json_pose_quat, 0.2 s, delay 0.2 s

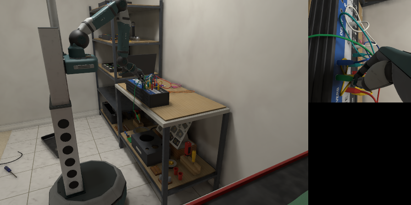R 493 48 946, 44 -38 -81, 72 69 6, 0, tips 15 41 125, 16 56 126, 6 43 68. Base. Camera -73 -1338 1339, 40 85 -35, 91 -42 0
{"arm": {"position": [0.493, 0.048, 0.946], "rotation": [0.292, 0.381, 0.872, -0.092], "gripper": 0.000, "thumb": [0.015, 0.041, 0.125], "index": [0.016, 0.056, 0.126], "middle": [0.006, 0.043, 0.068]}, "base": [0.000, 0.000, 0.000]}

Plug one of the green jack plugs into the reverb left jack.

{"arm": {"position": [0.491, 0.046, 0.931], "rotation": [0.286, 0.381, 0.874, -0.096], "thumb": [0.016, 0.051, 0.121], "index": [0.018, 0.044, 0.123], "middle": [0.006, 0.043, 0.069]}}
